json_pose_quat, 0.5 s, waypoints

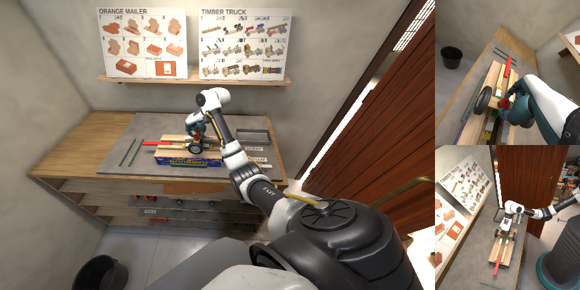R 572 -255 189, -1 0 -100, 71 70 -1, 15, tips 16 25 124, 15 68 125, 7 44 66, -10 40 59, -21 40 53. Base. Head -33 46. Camera 63 -48 689, 58 -37 -72, -54 -84 0
{"arm": {"position": [0.572, -0.255, 0.189], "rotation": [0.003, -0.388, -0.922, 0.003], "gripper": 0.015, "thumb": [0.016, 0.025, 0.124], "index": [0.015, 0.068, 0.125], "middle": [0.007, 0.044, 0.066], "ring": [-0.010, 0.040, 0.059], "little": [-0.021, 0.040, 0.053]}, "base": [0.000, 0.000, 0.000], "head": [-0.567, 0.800]}

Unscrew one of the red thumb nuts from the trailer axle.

{"arm": {"position": [0.572, -0.255, 0.190], "rotation": [0.000, -0.822, -0.569, 0.002], "gripper": 0.016, "middle": [0.007, 0.044, 0.072], "ring": [-0.010, 0.040, 0.063], "little": [-0.020, 0.038, 0.057]}}
